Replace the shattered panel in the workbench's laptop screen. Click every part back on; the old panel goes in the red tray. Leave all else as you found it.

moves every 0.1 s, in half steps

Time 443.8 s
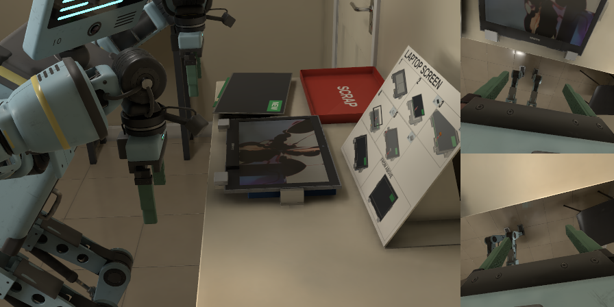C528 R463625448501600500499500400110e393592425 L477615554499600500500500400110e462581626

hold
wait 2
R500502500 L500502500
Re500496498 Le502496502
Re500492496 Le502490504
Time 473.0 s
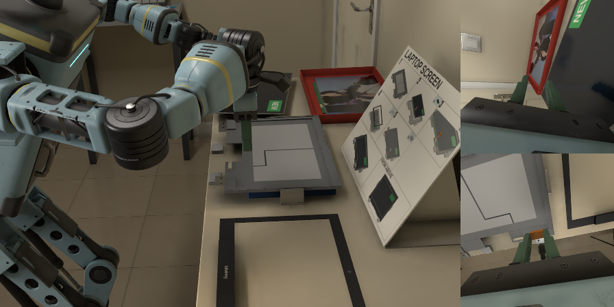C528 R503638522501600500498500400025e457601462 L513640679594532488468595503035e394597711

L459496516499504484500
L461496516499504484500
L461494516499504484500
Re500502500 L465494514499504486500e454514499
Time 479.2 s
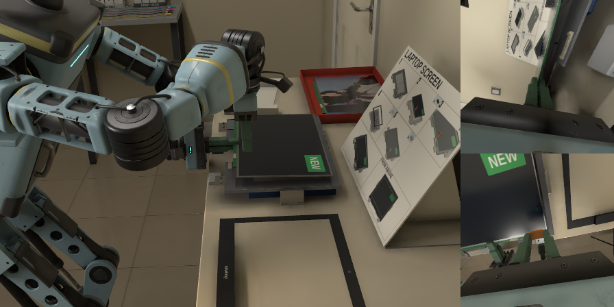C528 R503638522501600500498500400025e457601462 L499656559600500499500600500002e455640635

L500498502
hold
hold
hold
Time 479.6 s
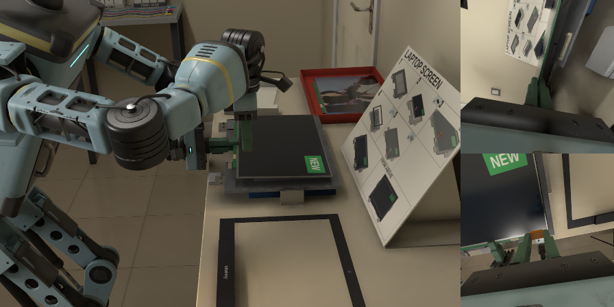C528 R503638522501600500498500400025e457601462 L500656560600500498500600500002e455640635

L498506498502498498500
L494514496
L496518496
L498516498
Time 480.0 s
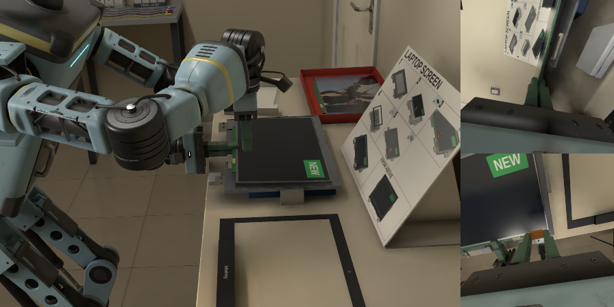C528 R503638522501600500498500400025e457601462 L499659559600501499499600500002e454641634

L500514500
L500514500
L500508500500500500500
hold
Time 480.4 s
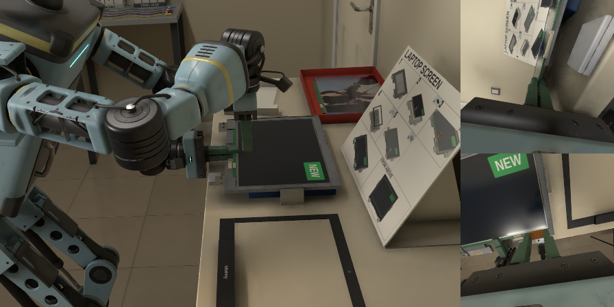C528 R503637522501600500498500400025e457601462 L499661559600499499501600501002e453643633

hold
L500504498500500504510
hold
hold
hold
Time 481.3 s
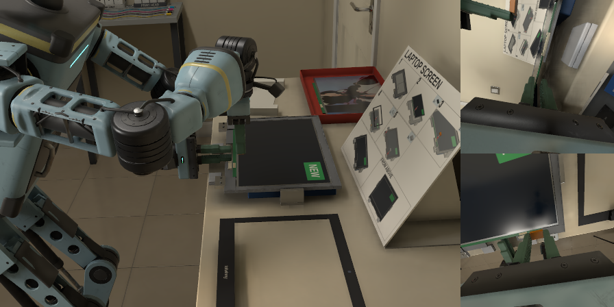C528 R499644531501600500498500400025e459605467 L492662559600501499499600501012e451646633

R468554562 L427484512e445560515
R480550537 L448468531e452544533
R491540517500500500500 L474468534500498498500e468524534
R496532504 L491486519e485510517
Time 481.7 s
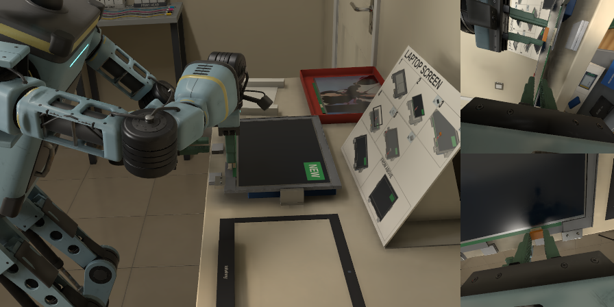C528 R494655541500600500498500400025e460611472 L480657564600501499499600501012e441656639

R500528500
R500534498
R500538498
R500538498
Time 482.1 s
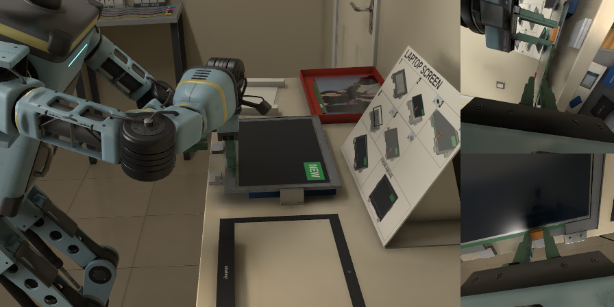C528 R494657541502600500498500400025e460612472 L479656564600500500500600501012e441656640

R500526498
R500504498
R500494500
R500492500
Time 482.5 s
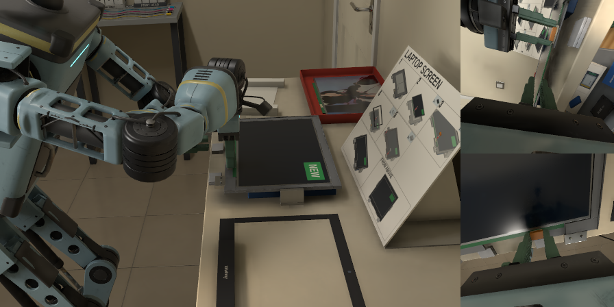C528 R494657541500600500498500400025e460612472 L480657564600500500500600501012e441656640

hold
hold
hold
R500492500500500502523
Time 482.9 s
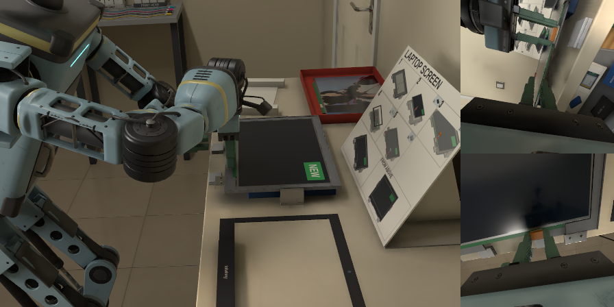C528 R494657541501600500498500400026e460612472 L480656564600500500500600501012e441656640

hold
hold
hold
R500488492498496500500 L504494494500508502500e495502510
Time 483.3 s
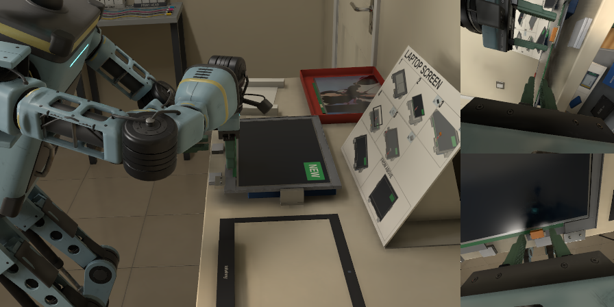C528 R494656541500600500498500400048e460612472 L480656564600501499499600501012e441656640

R499462480500490500500 L509482483502522506500e494500528
R500456460500482500500 L511476475503534510500
R499476440500472500500e481480449 L512474473503536510500
R496494428500464500500e472486439 L514472473503536510500
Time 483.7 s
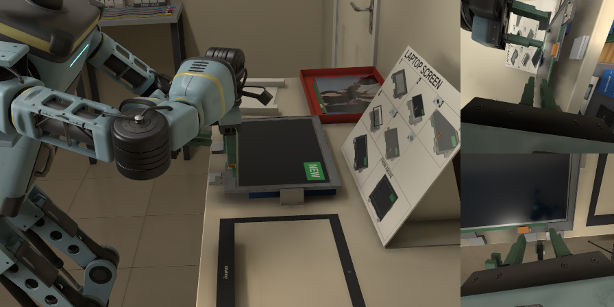C528 R493649531500600500515500401048e458608465 L483651559597508476493600504012e442653647

R498498424500464500500 L512474473503536510500
R498496424500464500500 L513476475503534510500
R496496426500464500500 L517478477501532512500
R498498426500464500500 L521480481499526514500
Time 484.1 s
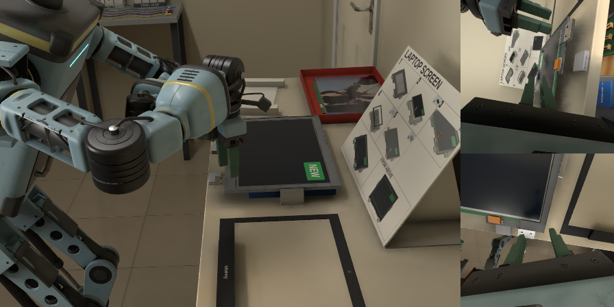C528 R493649514501600500542500409048e450606452 L486646554587516453486599507012e447643655

R498498426500464502500 L523482485497522516500
R498496424500464502500 L527486488495518518500
R498496424500464500500 L534488492495512520500
R496498426500464500500 L538490496493508522500
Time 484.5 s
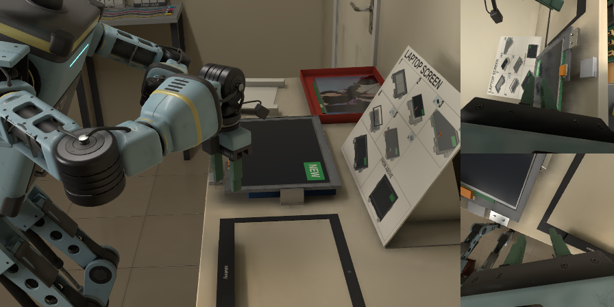C528 R492648498501600501565500424048e441605442 L493643551578526443472596506012e451635659

R496498426500464500500 L542492498491502525500
R498500426500464500500e460486462 L546496501490498529500e516468503
R500502426500464500500 L550498503488494531500e518470499
R500506428500464498500 L554500507488490531500
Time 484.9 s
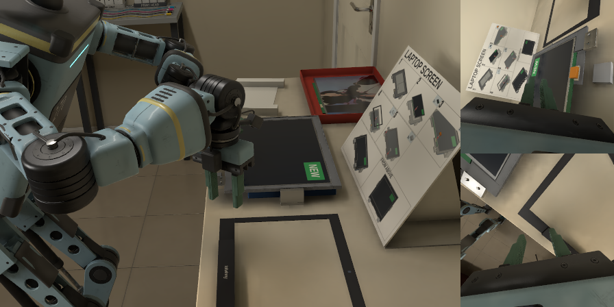C528 R491648483500600501581500441048e432603434 L502642552573536442455589498012e455629660

R498512430500464498500 L554502507488488531500
R498516432498464500500 L555502509488488533500
R500518432498464500500 L554500507488488533500
R500518432500464500500 L554500507488488533500
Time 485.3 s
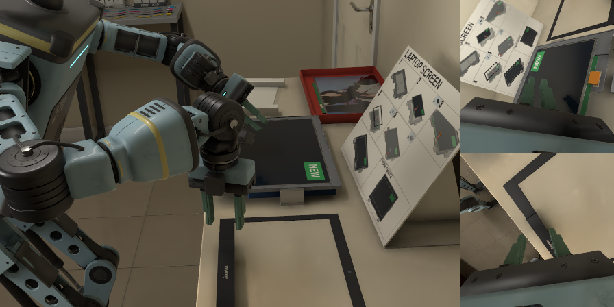C528 R491651466501600500595499469048e424603429 L516642553567549445433573484012e458624657

R500518432500464500500 L554502507488488533500
R500518432500464500500 L554502507488486533500
R500518432500464500500 L552502507488486533500
R499514446500472500500 L540500506491490525500
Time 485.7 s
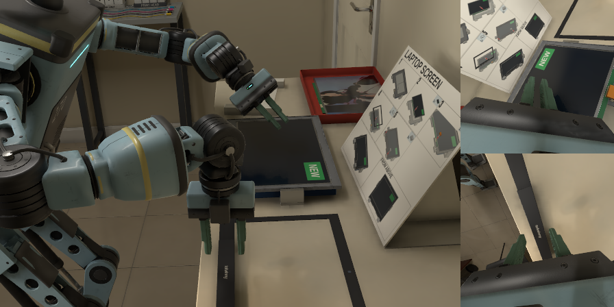C528 R491656452500600501600500495048e418603426 L527643555559560446420553471012e461620653

R500506474500486498500 L518500503
hold
L500500502500500500500
hold
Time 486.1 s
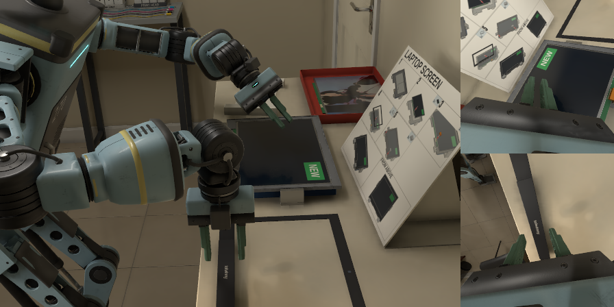C528 R491656450501600501600499498048e417603425 L529643555558561446419550470012e461619652

hold
hold
R498532500
R498560498e502508502
R498558498
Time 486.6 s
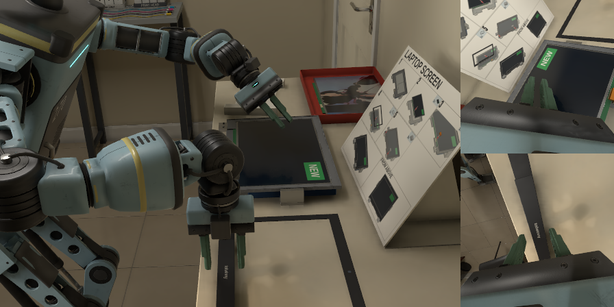C528 R491662450501600501600499498048e417604426 L528643555558561446419550470012e461619652

R500534498
R500518500
hold
hold
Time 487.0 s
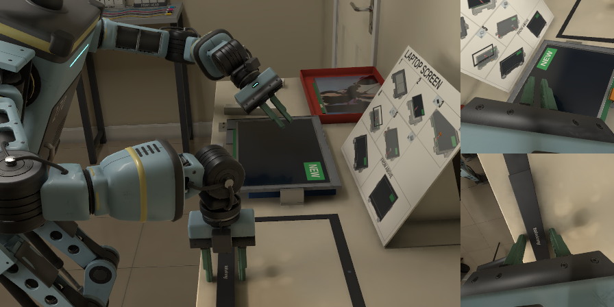C528 R491667450501600501600499498048e417605426 L529643555558561446419550470012e461619652

hold
R498498500500500500460 L500500500500500500487
R498498500500500500460
R500500500500500500460
R500500500500500500469
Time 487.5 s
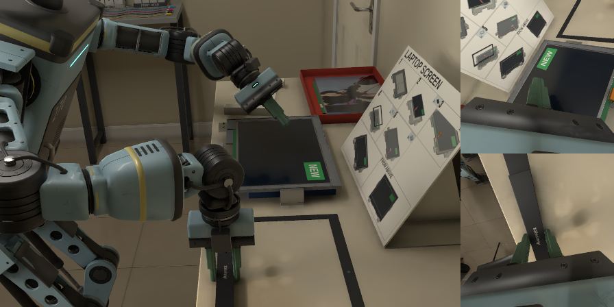C528 R491667450501600501600499498030e417605426 L529643555558561446419550470000e461619652

R500500500
hold
R500490500 L512500501496498508500
R502470504 L534500504491492521500
R505448514 L550500505490488529500
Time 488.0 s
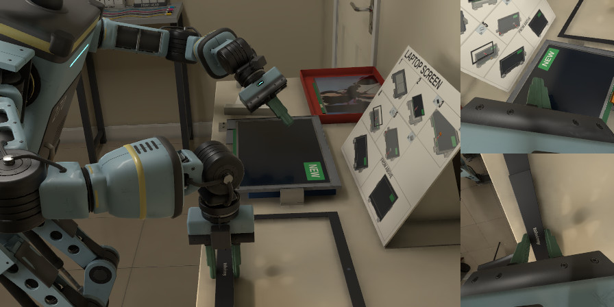C528 R491664450501600501600499498030e417604426 L532643555555563446417544466000e462618650

R506430530 L552502505488488533500
R507430550 L552500507488488533500
R506446570 L555500509488486533500
R505470584500500502500 L554498507488486533500
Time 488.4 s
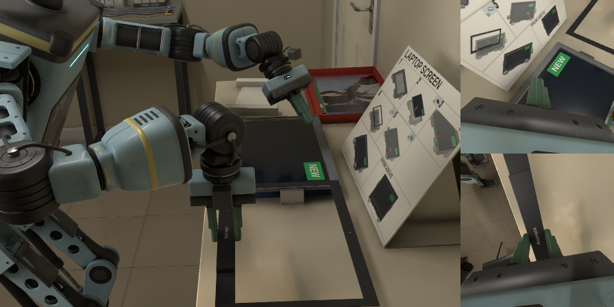C528 R492651460501600501600499498030e422602428 L544643557544571445413518455000e465615640

R503488592e541500524 L552498505488488531500
R502498598e548500529 L540500504491490525500
R504502602 L520502503497494512500
R502502604
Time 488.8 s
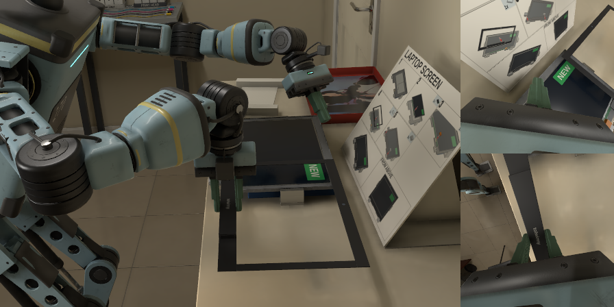C528 R493649481500600500600500498030e432603434 L552643557534574442414500448000e467610628

R502500604
R502502604
R502502604
R502502604e554506561 L500500500
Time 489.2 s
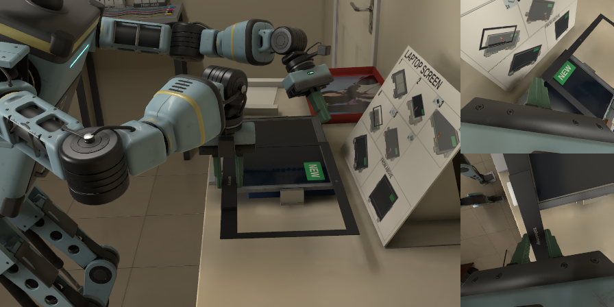C528 R493649504500600500600500498030e444606445 L552643557535574443414500448000e467610628

R502502602e552500565
R504502602e548502567
R504502604e546504573
R502502604
